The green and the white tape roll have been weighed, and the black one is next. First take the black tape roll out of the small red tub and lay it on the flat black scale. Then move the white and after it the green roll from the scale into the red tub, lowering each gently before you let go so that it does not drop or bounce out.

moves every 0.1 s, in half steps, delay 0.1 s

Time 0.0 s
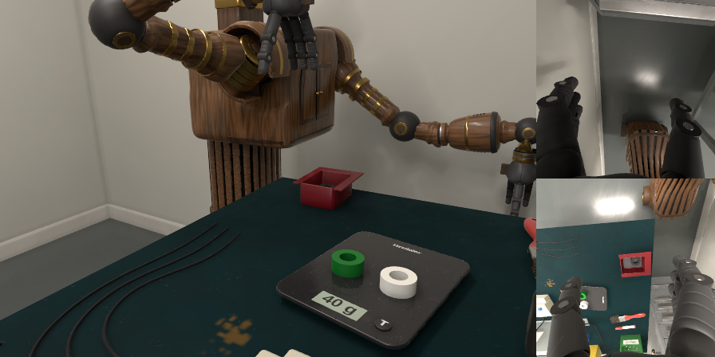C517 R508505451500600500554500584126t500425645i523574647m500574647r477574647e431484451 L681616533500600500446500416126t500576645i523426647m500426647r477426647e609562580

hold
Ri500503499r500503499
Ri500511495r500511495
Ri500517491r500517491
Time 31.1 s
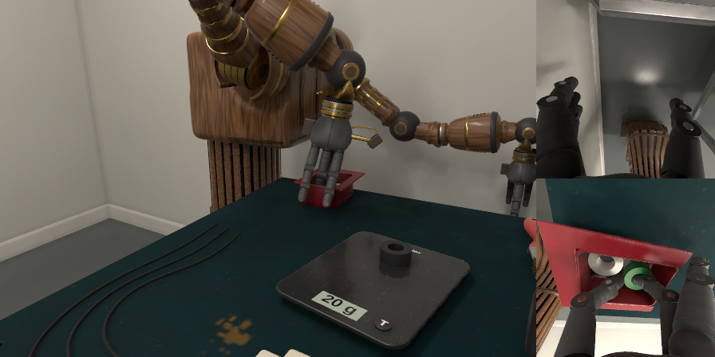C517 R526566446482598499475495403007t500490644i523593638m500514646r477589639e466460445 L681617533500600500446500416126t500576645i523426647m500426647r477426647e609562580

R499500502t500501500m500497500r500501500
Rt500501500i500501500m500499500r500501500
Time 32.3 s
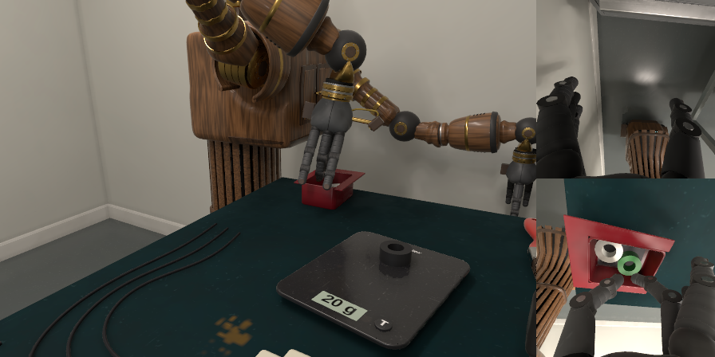C517 R526558447482598499475495403012t500486645i523596635m500515646r477593636e462457448 L681616533500600500446500416126t500576645i523426647m500426647r477426647e609562580

R500500500i500507494m500499501r500509493
R500492500t500490500m500508501r500507495
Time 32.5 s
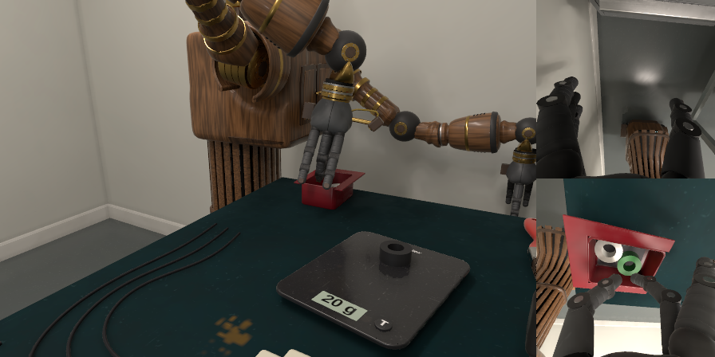C517 R526558447482598499475495403012t500485645i523600631m500514646r477599632e462457448 L681616533500600500446500416126t500576645i523426647m500426647r477426647e609562580

R500478500t500482500m500517500r500504497
R500464500t500475500i500503497m500524500
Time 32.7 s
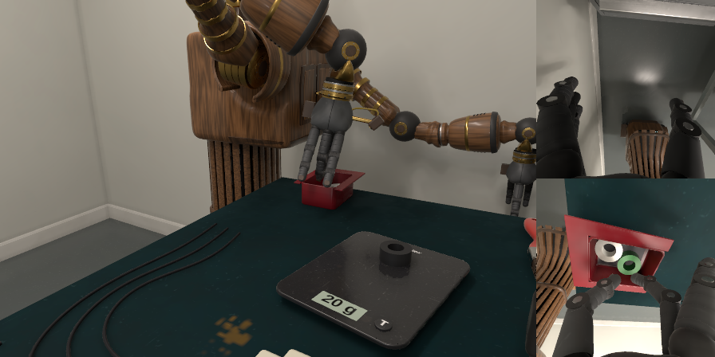C517 R526556447482598499475495403024t500479645i523599632m500520647r477602630e462456449 L681617533500600500446500416126t500576645i523426647m500426647r477426647e609562580

R500450500t500472500m500527500
R499438502t500470500m500529500
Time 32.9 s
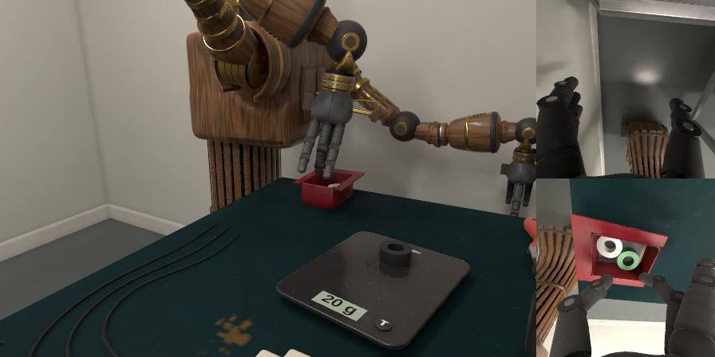C517 R526549447482598499475495403062t500460645i523599632m500540647r477602630e460454452 L681617533500600500446500416126t500576645i523426647m500426647r477426647e609562580

R499428502t500469500m500529500
R498426499t500469499i500503497m500529499
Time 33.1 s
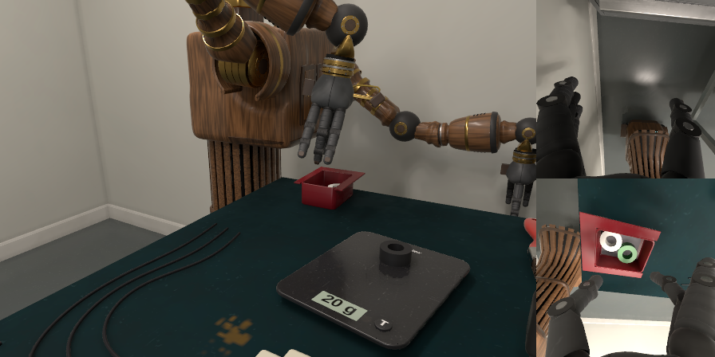C517 R526541447482598499475494403097t500443646i523599632m500557647r477602630e458450455 L681616533500600500446500416126t500576645i523426647m500426647r477426647e609562580

R498430499t500477499m500521499
R500444500t500485498
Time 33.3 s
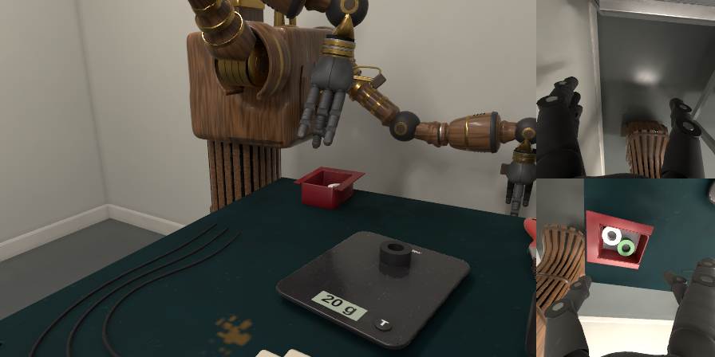C517 R526535447482598499475494403121t500431646i523599632m500570647r477602630e457446460 L681616533500600500446500416126t500576645i523426647m500426647r477426647e609562580

R500464500t500494500i500503498
R500480500t500497500
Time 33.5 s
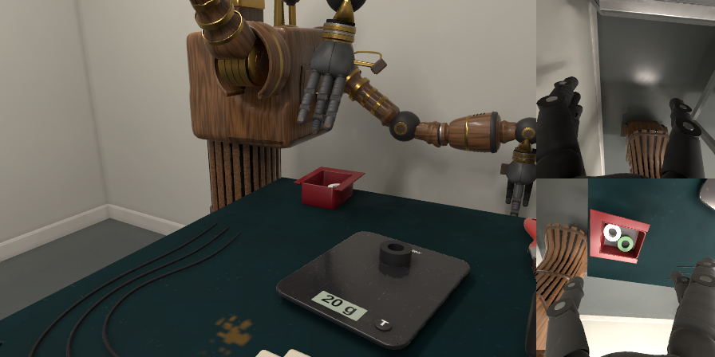C517 R526530447482598499475494403126t500425645i523600632m500574646r477602630e457443462 L681616533500600500446500416126t500576645i523426647m500426647r477426647e609562580

Rt500499500i500504496
Ri500502498
